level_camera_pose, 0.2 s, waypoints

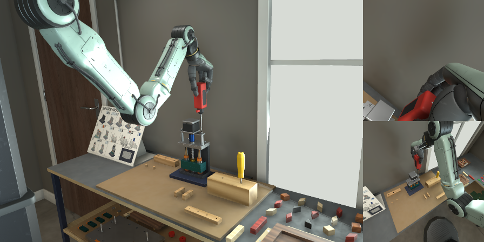R 66 216 1295, 1 100 -1, 59 0 81, 36, tips 19 28 148, 30 83 150, 7 83 150, -14 52 68. Base. Camera 641, -1 26 97, 100 6 0
R516554574501600499559500581036t500500500i500500500m500500500r500500500 B500500500

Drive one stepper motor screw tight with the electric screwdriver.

R517556574501600498559501581021t503531490i498483495m499484495
